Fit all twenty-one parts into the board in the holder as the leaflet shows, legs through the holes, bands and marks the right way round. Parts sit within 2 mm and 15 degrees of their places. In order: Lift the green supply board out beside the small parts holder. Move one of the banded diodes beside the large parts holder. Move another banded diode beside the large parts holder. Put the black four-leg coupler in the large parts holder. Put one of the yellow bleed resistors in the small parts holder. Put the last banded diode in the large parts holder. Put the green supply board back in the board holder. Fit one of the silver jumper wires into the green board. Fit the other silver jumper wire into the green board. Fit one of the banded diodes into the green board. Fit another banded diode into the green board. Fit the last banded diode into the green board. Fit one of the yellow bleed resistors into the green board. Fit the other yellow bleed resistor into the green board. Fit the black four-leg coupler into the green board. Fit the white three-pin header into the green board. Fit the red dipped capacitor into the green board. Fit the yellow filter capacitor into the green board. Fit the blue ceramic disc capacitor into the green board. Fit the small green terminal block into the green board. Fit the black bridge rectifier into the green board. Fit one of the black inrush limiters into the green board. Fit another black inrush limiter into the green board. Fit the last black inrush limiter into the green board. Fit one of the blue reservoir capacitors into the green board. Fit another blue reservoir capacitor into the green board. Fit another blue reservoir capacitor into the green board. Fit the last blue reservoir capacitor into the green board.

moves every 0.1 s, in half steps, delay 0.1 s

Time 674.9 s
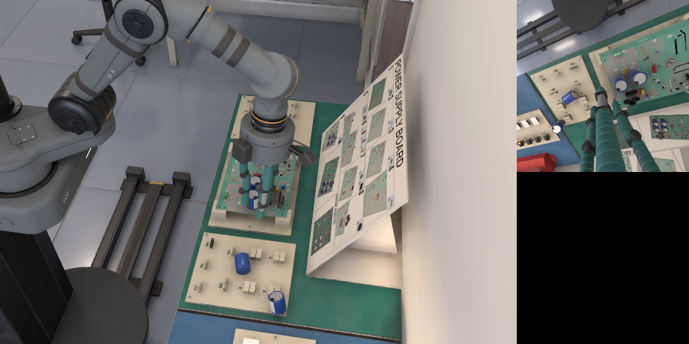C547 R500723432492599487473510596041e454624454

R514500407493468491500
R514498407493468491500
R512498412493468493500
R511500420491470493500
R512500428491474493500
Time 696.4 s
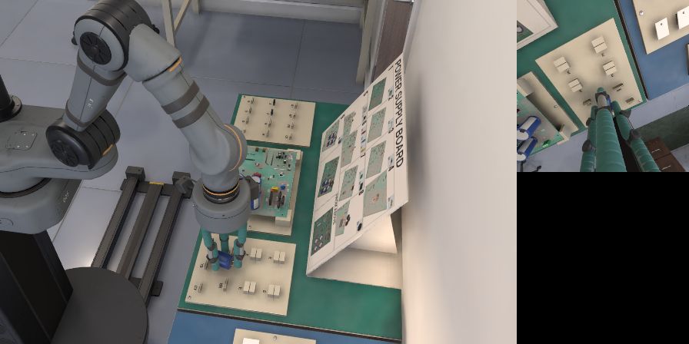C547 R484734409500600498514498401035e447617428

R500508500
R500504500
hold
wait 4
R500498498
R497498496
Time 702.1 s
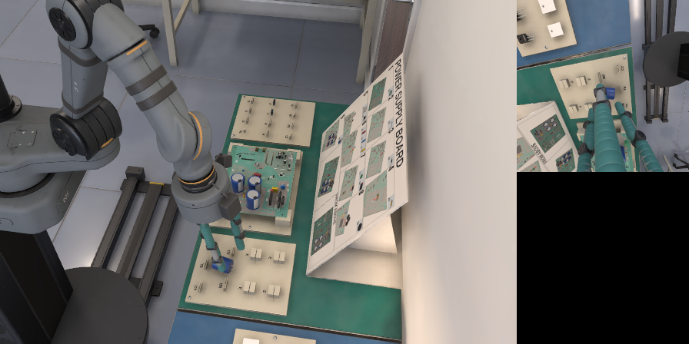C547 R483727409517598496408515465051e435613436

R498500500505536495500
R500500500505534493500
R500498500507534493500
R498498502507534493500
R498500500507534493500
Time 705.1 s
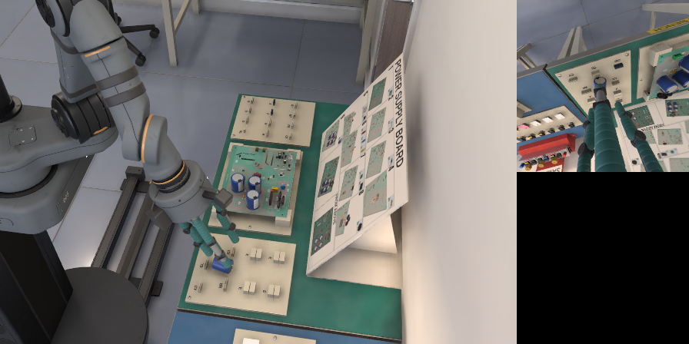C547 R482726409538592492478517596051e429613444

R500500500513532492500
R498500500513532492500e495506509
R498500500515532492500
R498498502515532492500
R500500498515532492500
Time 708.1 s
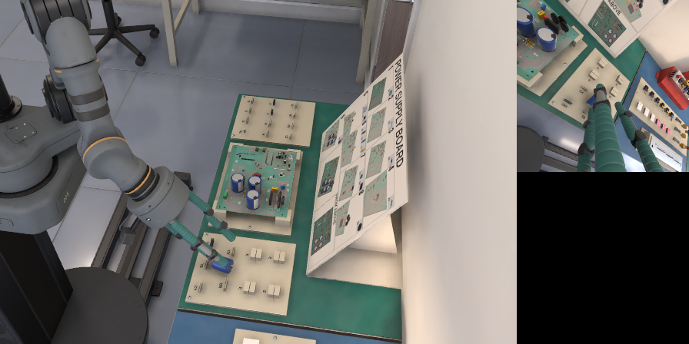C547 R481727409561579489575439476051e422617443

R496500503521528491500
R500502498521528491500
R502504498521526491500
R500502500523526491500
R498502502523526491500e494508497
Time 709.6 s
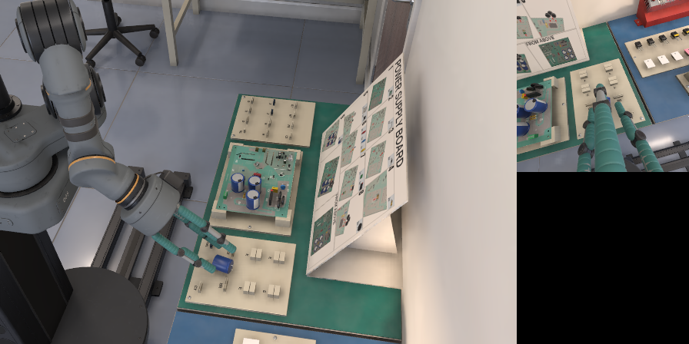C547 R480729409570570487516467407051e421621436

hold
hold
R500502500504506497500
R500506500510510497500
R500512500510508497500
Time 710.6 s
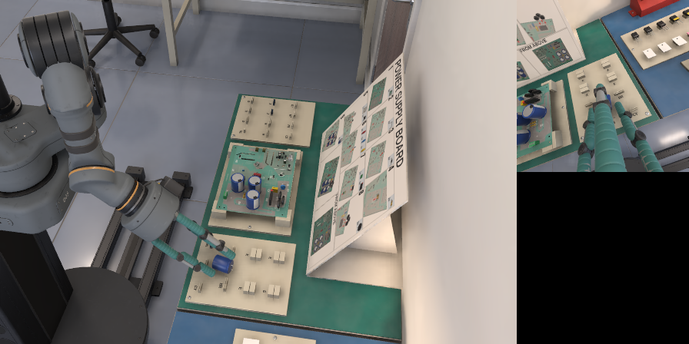C547 R480734409571569488508474404051e422625431

R500500500
hold
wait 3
R500500502
R502500502500498502500e499500508
R502502502
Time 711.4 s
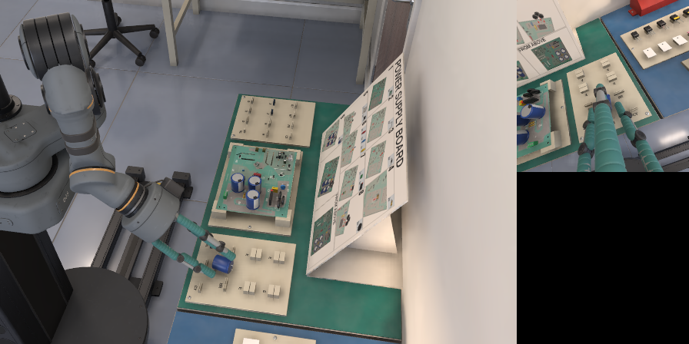C547 R480734409571569488509474404051e422625431

R500506500
R500510500
R500508500
R500504500
R500502500
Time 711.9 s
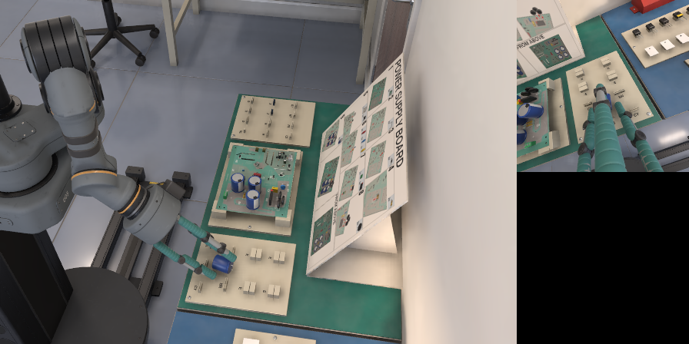C547 R480736410571570488510474404051e423626431

hold
hold
hold
hold
R500500500500500500480
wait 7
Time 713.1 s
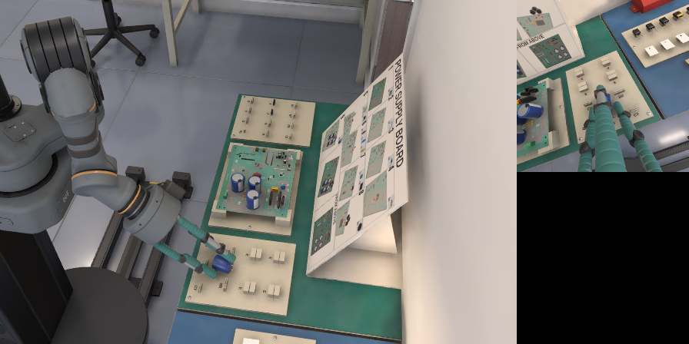C547 R480736410571570488510474404042e423627430

hold
hold
R500500500500500500493
R500500500500500500504
hold
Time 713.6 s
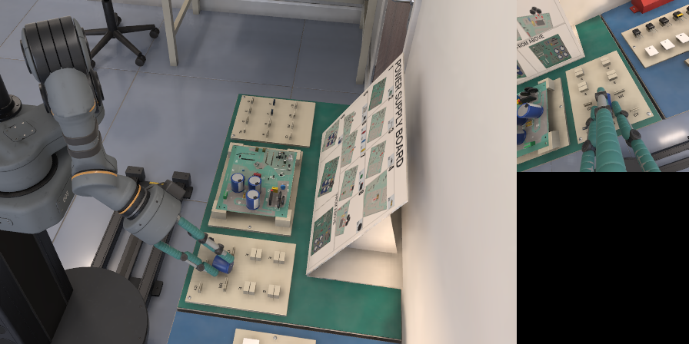C547 R480736410571570488510474404036e423627430

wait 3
R500498500
hold
R500496500
R500494500
R500492502
R500492502
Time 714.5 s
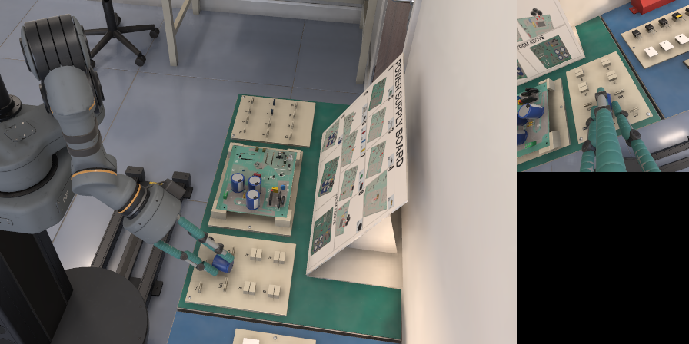C547 R480735409571570488509474404036e423626431

R500492500498498500500
R500490500496494501500
R500490500494490503500
R502492500490486503500
R504494499486480504500
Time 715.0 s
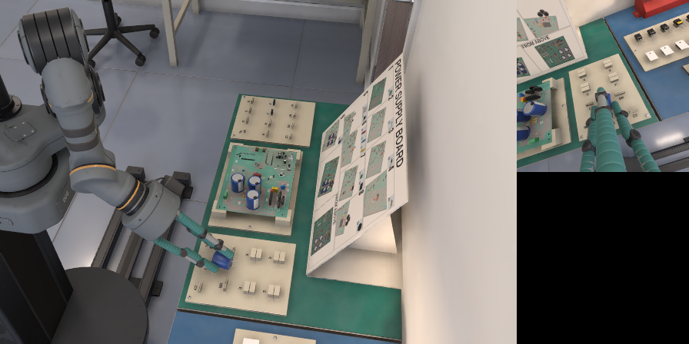C547 R480732410571570489514471405036e422624433

R504494499482476504500
R504492499481474507500
R506492501479472507500
R506494501478470505500
R506494499480470505500
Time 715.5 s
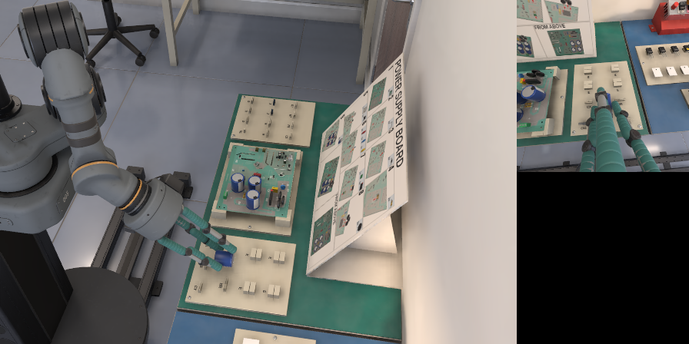C547 R481731410569572494537458417036e422622434

R506496499480470505500
R508496499480470505500
R508496501480470503500
R508496501480470503500
R508498501480470503500e501504506
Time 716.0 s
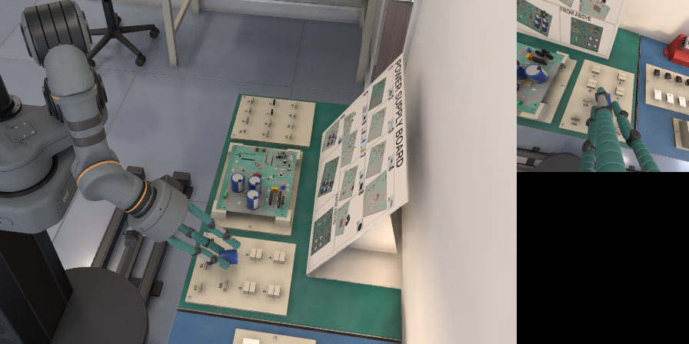C547 R483729410567574500560445441036e423622434

R510498501480470503500
R510498501480470503500
R510498499480470501500
R508500499482470500500
R508500501482470500500
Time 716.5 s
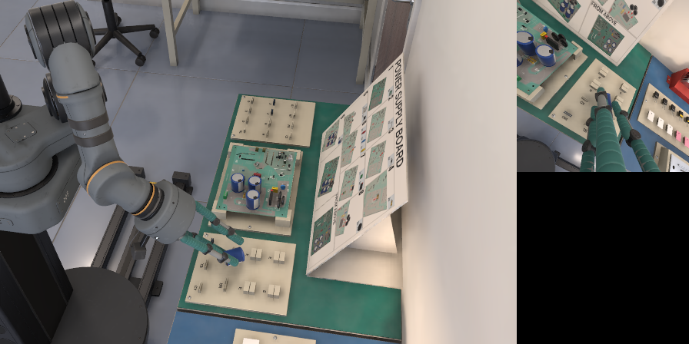C547 R486729410565576505574438472036e424623435

R510500501480470501500
R510498501482470498500
R510498501482470498500
R508500499482468498500
R510500501482468498500
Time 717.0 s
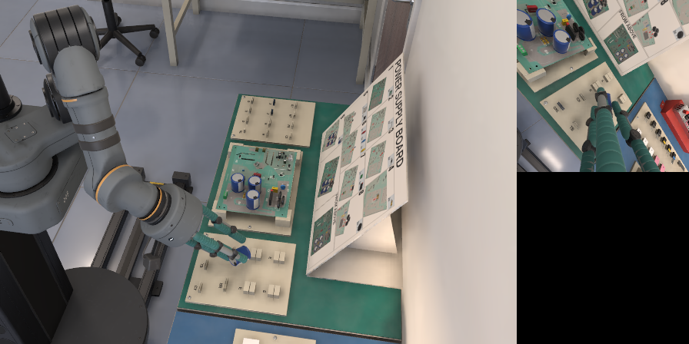C547 R489729410563577511576436506036e426624433

R510500501482470498500
R510500501482470498500
R510500499483468496500
R508500499483468496500
R508500499483470496500
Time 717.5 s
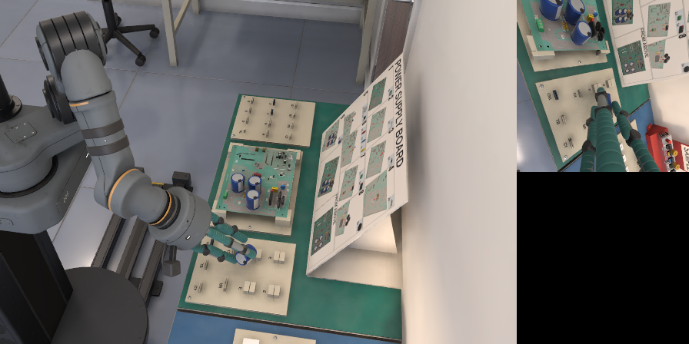C547 R491729410561577517568438540036e429626431

R510500501483470496500
R510500501483468494500e504510497
R510500501483468494500e502514500
R510498501483470494500e507508495
R510500501483468494500e509508493
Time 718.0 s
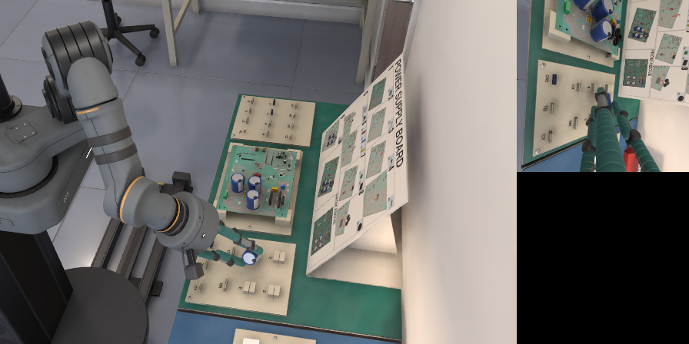C547 R494729410559578522548444568036e431629429

R510500499483468494500
R508500499485468492500
R510500501485468492500
R510500501485470492500
R510500501485470492500
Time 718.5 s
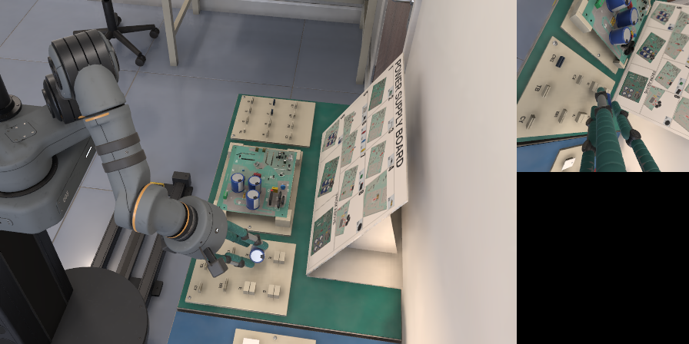C547 R497729410556578528520454586036e433631427

R510500499484468490500
R510500499484470490500
R506500501491482495500
hold
hold
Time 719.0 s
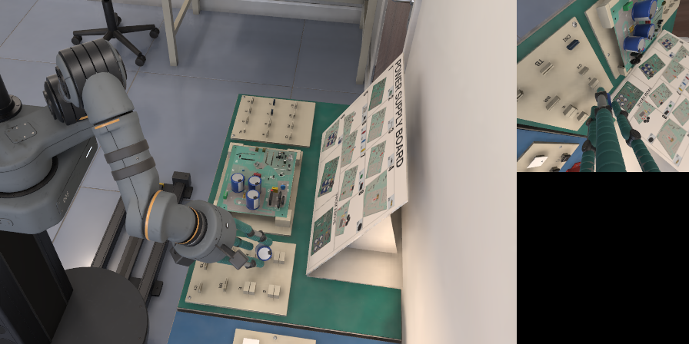C547 R499729410554578533493465593036e436633425

hold
R502498500493486495500
R508498499487472492500
R510500499486470490500
R510500499486470488500
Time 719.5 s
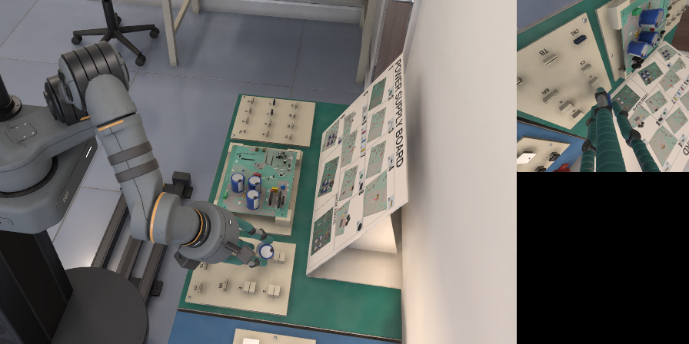C547 R500729410553578535479472594036e437634424

R510500501486468488500
R510500501486468488500
R510500501486470488500
R508500501486470488500
R508500501486468486500
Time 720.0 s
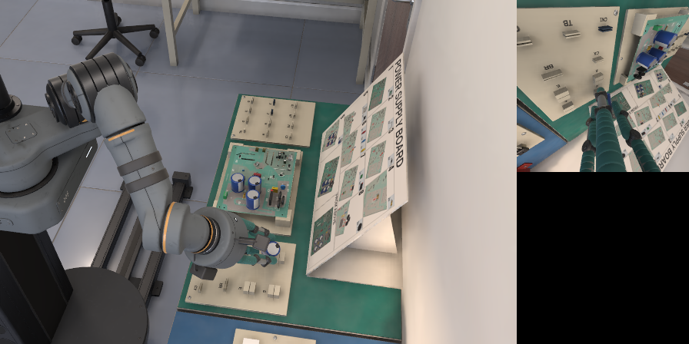C547 R503729411550576541450488585036e440637421

R510500499488468486500
R508500499488470486500
R508498501488470486500
R508498501488470486500
R508500501488470486500
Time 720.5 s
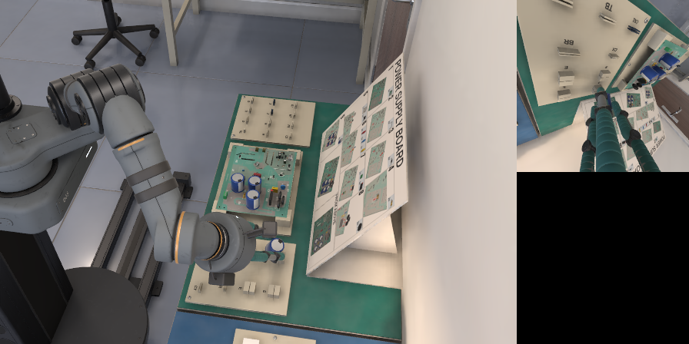C547 R505729411547575547426506567036e443640418

R508500499488470484500
R506500499488470484500e509518493
R508500501488470484500
R508500501490470483500
R506498499490472483500
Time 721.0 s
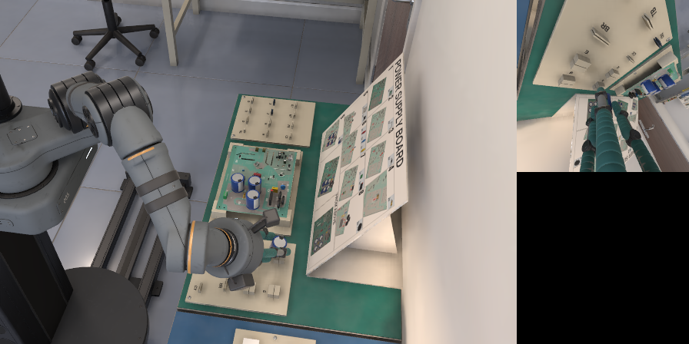C547 R507729411545573552412525541036e446644415

R504500499492476485500
R502500502492478485500
R502500502492480487500
R502500500494484489500
R502500500495486491500
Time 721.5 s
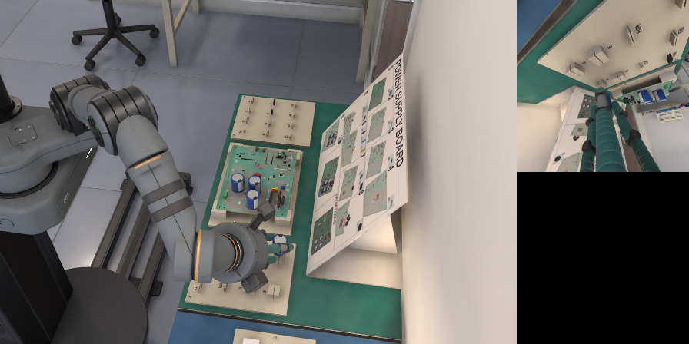C547 R508729411543571556410540518036e448646412

R500502500495488493500
R500504500497492496500
R500510500500496498500
R500514500500498498500
R500510500
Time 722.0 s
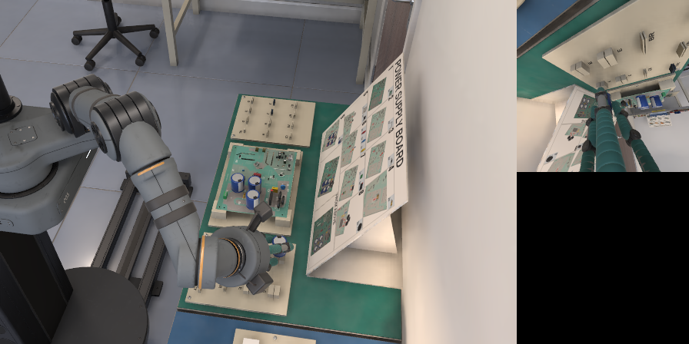C547 R509730411542570557411545510036e449648411

hold
hold
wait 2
R500502502
R500504502
R500506502
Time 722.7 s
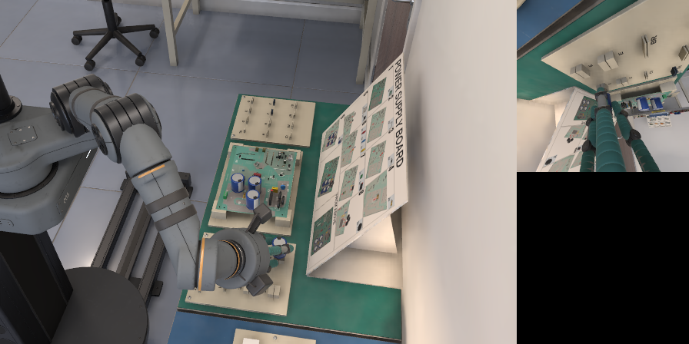C547 R509731411542570557411545510036e449649410

R500506500
hold
hold
hold
R500500500
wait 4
R500502500
R500504500
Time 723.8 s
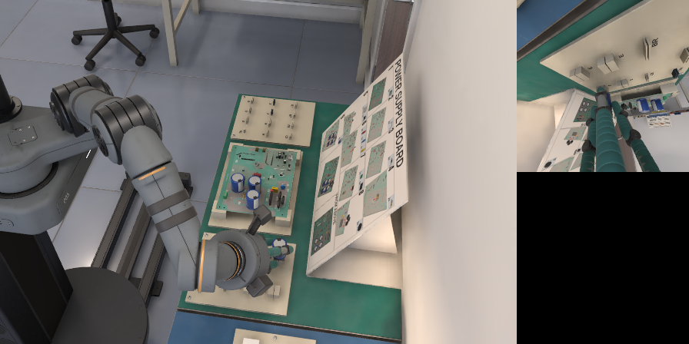C547 R509732411542570557411545510036e449649410

hold
R500502500
R500502500
R500504500
R500500500
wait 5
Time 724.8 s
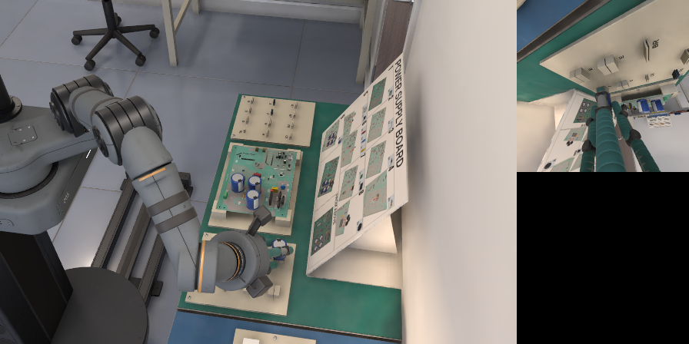C547 R509733411542570557411545510036e449650410

hold
R500498500
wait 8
R500500500502500498500
R500502500
hold
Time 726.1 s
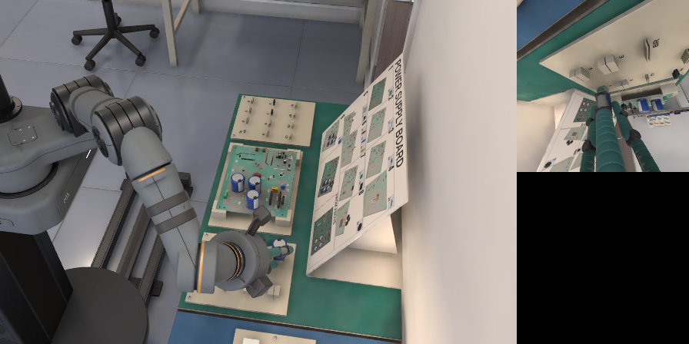C547 R509733411543570558412546510036e449650410

R500502500
R500502500
R500504500
R500506500
R500500500
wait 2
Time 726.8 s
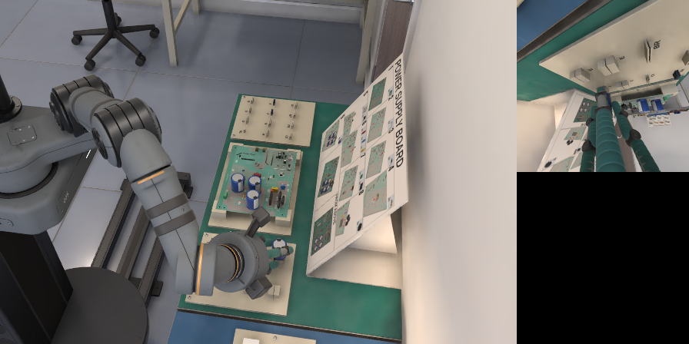C547 R509733411543569558412546510036e449650409

hold
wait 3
R500498500502500502500
hold
hold
hold
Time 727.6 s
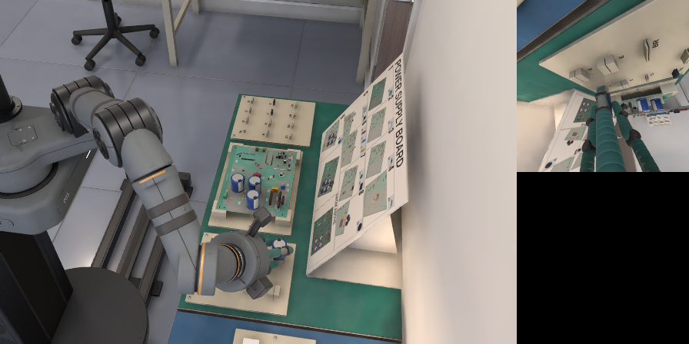C547 R509733411542569558411545510036e449650409

hold
hold
hold
hold
hold
hold
R500502500
hold
R500502500
R500502500
R500500500
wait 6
R500498500
hold
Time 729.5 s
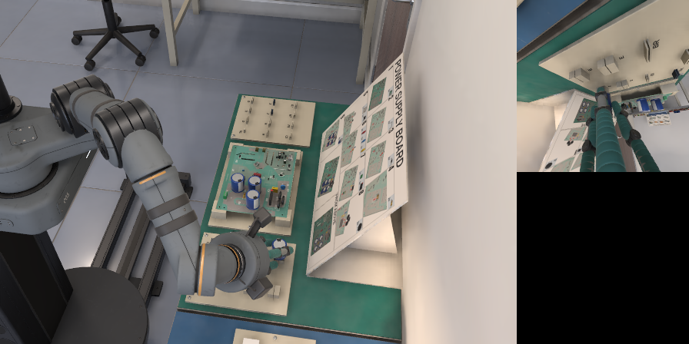C547 R509733411542569559411545511036e449650409

hold
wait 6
R500498500498500500500
hold
R500500500
R500502500
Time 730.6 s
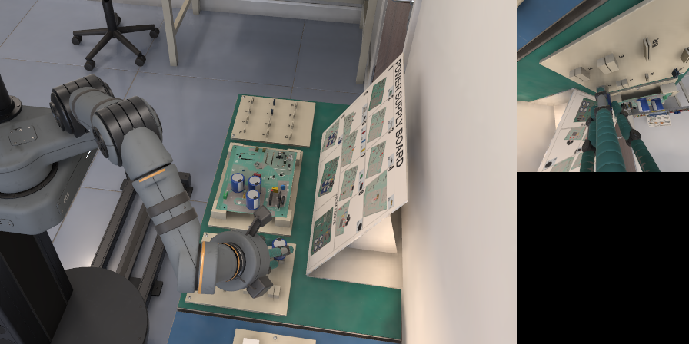C547 R509733411542570558411545510036e449649410

R500502500
R500502500
R500502500
R500502500
R500504500
R500500500
hold
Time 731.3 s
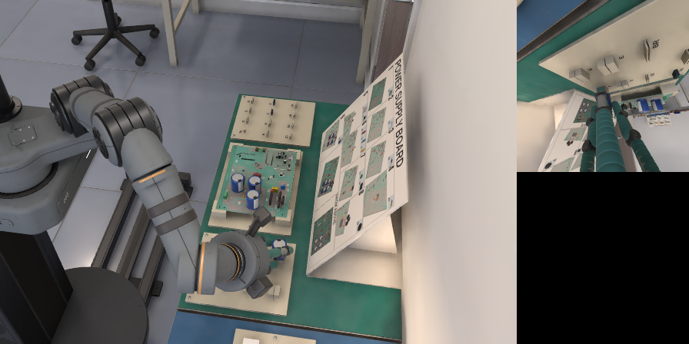C547 R509733411542570558411545510036e449650410

hold
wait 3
R500498500500500498500
R500498500502500498500
hold
hold
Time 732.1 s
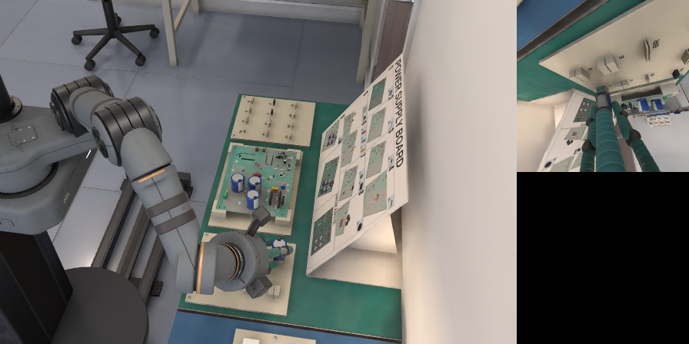C547 R508733411543569558412546510036e449650409

hold
hold
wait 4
R500500500500500498500
R500502500
hold
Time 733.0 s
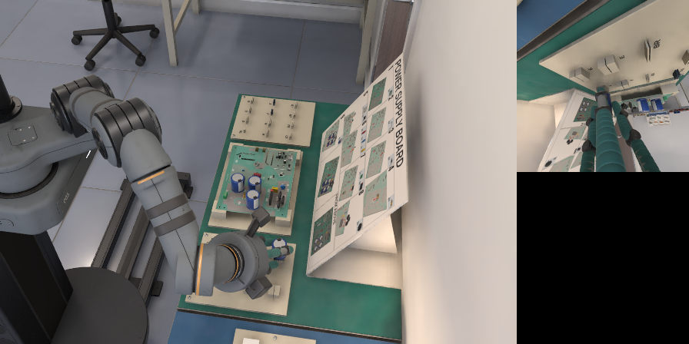C547 R509733411543569558412547510036e449650409

R500502500
R500502500
R500504500
R500506500
R500500500
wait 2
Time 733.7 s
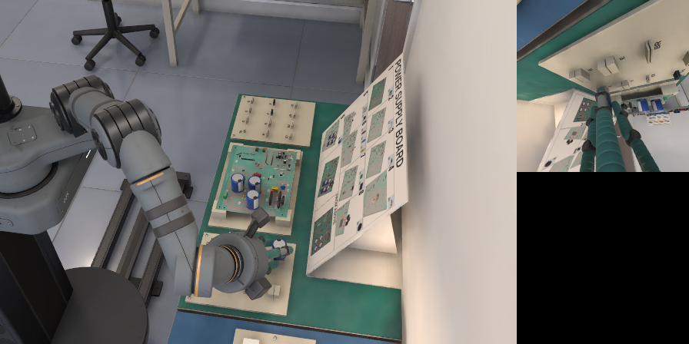C547 R509733411544568559412547511036e449650409

hold
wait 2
R500498500
R500498500500500502500
hold
hold
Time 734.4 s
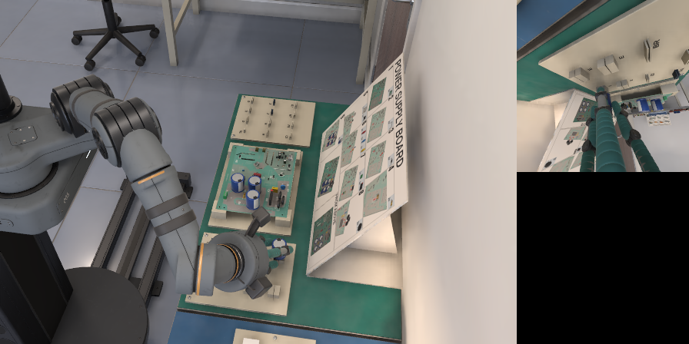C547 R509733411543569558412546510035e449650409

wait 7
R500502500
hold
R500502500
hold
R500504500
R500506500
R500500500
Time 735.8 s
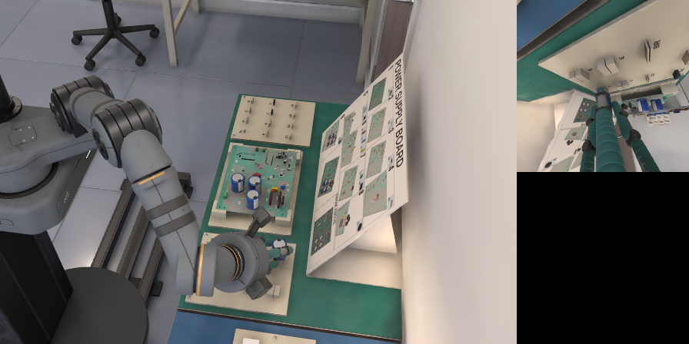C547 R509733411543569559412546511036e449650409

hold
hold
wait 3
R498498500
R498498500500500502500
R500498500
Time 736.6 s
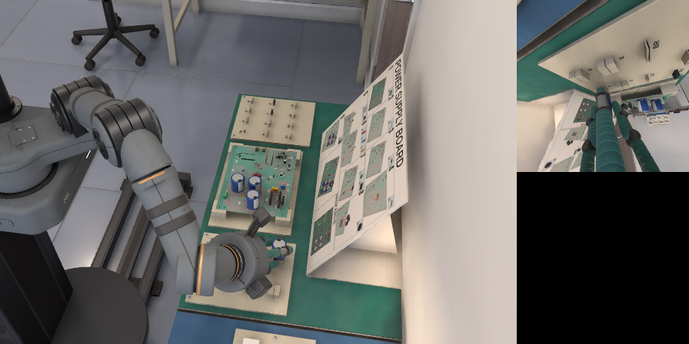C547 R508733411543569558412546510035e449650409

hold
hold
hold
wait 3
R500500500498500498500
hold
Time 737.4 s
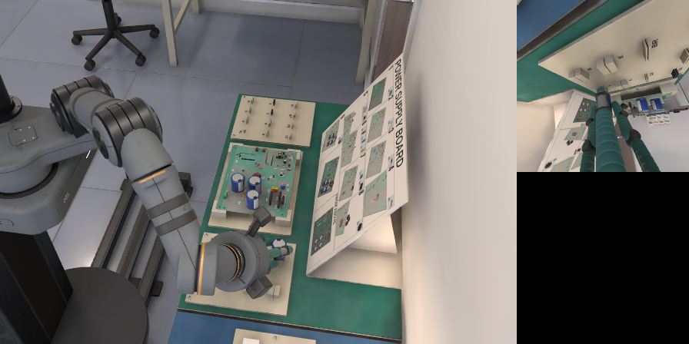C547 R508733411542569558411545510035e449650409

R500500500498502498500
hold
hold
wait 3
R500500500500498500500
R500502500
